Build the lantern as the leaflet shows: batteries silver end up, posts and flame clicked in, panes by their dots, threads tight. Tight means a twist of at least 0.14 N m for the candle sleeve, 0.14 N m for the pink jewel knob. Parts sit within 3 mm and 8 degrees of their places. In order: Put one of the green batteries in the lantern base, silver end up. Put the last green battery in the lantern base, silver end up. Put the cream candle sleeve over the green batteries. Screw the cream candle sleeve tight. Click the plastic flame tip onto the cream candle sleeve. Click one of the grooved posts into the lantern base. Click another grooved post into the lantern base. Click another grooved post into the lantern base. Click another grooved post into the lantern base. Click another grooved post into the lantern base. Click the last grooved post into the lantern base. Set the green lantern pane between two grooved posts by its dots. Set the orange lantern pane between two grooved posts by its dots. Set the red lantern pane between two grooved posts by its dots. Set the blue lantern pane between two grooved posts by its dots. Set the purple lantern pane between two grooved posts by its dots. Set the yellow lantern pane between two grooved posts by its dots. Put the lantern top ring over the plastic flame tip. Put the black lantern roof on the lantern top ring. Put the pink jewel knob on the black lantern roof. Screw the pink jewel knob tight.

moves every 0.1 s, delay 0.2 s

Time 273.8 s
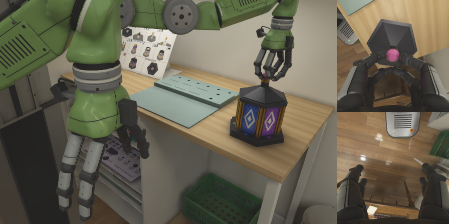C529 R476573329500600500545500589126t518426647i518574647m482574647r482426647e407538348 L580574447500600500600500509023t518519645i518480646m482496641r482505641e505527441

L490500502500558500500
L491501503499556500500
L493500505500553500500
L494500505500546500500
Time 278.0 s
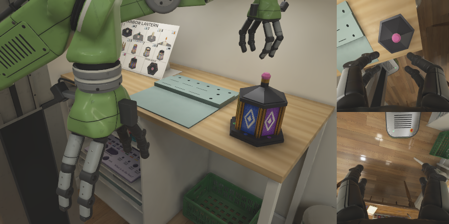C529 R476573329500600500545500589126t518426647i518574647m482574647r482426647e407538348 L567554449500600500546500411060t518538647i518462646m482462646r482537647e494514441

hold
hold
hold
hold
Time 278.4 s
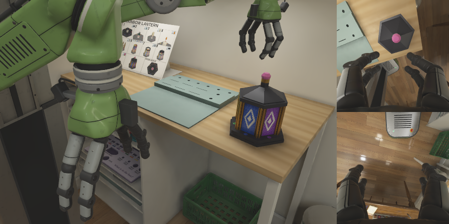C529 R476573329500600500545500589126t518426647i518574647m482574647r482426647e407538348 L567554449500600500546500411060t518538647i518462646m482462646r482537647e494514441

hold
hold
hold
hold
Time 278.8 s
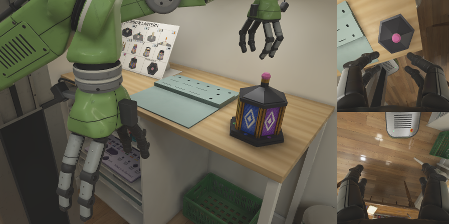C529 R476573329500600500545500589126t518426647i518574647m482574647r482426647e407538348 L567554449500600500546500411060t518538647i518462646m482462646r482537647e494514441

done
